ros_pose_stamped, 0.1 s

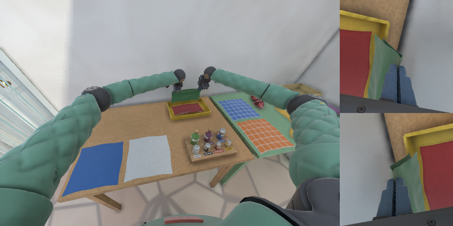R 947 -460 181, 50 0 -87, -87 1 -50, 2. L 949 -237 181, 50 0 -87, 87 -1 50, 2. Base. Head -12 42. Camera 148 -26 694, 72 -15 -68, -21 -98 0
right_pose: {position: {x: 0.9465, y: -0.4597, z: 0.1809}, orientation: {x: -0.681, y: 0.686, z: -0.180, w: 0.184}}
right_gripper: {position: 0.0020}
left_pose: {position: {x: 0.9486, y: -0.2370, z: 0.1810}, orientation: {x: 0.686, y: 0.681, z: 0.182, w: 0.180}}
left_gripper: {position: 0.0020}
base: {forward: 0.0000, left: 0.0000, turn_left: 0.000}
head: {pan: -0.210, tilt: 0.734}

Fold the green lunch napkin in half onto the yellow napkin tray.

right_pose: {position: {x: 0.9490, y: -0.4650, z: 0.1606}, orientation: {x: -0.681, y: 0.685, z: -0.182, w: 0.184}}
right_gripper: {position: 0.0000}
left_pose: {position: {x: 0.9502, y: -0.2420, z: 0.1609}, orientation: {x: 0.685, y: 0.680, z: 0.184, w: 0.183}}
left_gripper: {position: 0.0000}
